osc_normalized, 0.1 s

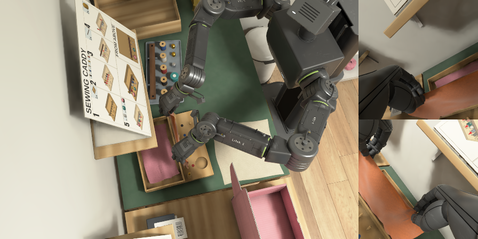R 613 84 216, 5 1 -100, 98 19 5, 0, tips 13 37 102, 17 49 105, 3 49 105, -10 45 102, -24 47 91. L 623 250 215, 6 2 -100, -97 -22 -6, 0, tips 13 -37 102, 17 -49 104, 3 -50 105, -11 -46 102, -24 -48 92. Base. Camera 680 594 1458, -7 -35 -93, -95 30 -4

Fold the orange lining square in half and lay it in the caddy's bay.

[0.024, -0.002, -0.011, 0.003, -0.008, 0.004, 1.00, 0.000, 0.000, 0.000, 0.000, 0.000, 0.000, 0.000, 0.000, 0.000, 0.000, 0.000, 0.000, 0.000, 0.000, 0.000, 0.023, -0.006, -0.016, -0.009, -0.007, 0.021, 0.99, 0.000, 0.000, 0.000, 0.000, 0.000, 0.000, 0.000, 0.000, 0.000, 0.000, 0.000, 0.000, 0.000, 0.000, 0.000, 0.000, 0.000, 0.000]
